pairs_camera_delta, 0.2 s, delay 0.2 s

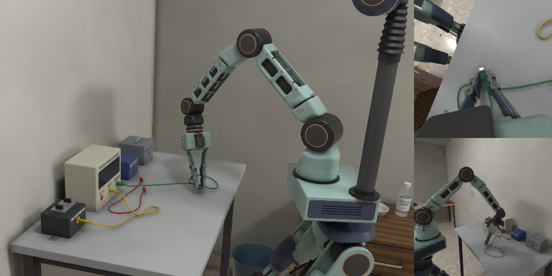R -28 162 1700, 9 100 -4, -91 7 -40, 15. Base. Camera 727, 6 -95 -31

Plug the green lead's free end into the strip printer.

position x=-20 y=-48 z=+31 rotation rx=-1.3 ry=+21.7 rz=+7.0 grip=-7 | base forward=+0 left=+0 turn_left=+0.0
